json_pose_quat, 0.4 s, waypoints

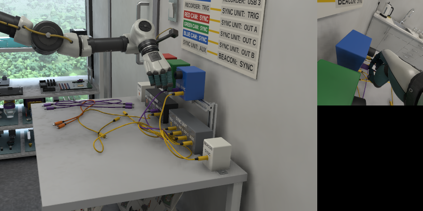R 474 -692 159, 14 -21 -97, -60 -79 9, 0, tips 13 40 107, 19 54 110, 7 45 63, -10 43 56, -22 42 51. Base. Camera -459 -1367 494, 76 58 -31, 61 -79 3
{"arm": {"position": [0.474, -0.692, 0.159], "rotation": [0.081, 0.942, -0.310, 0.099], "gripper": 0.000, "thumb": [0.013, 0.040, 0.107], "index": [0.019, 0.054, 0.110], "middle": [0.007, 0.045, 0.063], "ring": [-0.010, 0.043, 0.056], "little": [-0.022, 0.042, 0.051]}, "base": [0.000, 0.000, 0.000]}

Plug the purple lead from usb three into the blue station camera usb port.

{"arm": {"position": [0.480, -0.692, 0.162], "rotation": [0.082, 0.943, -0.305, 0.107], "thumb": [0.022, 0.065, 0.087], "index": [0.026, 0.028, 0.086], "little": [-0.021, 0.041, 0.052]}}
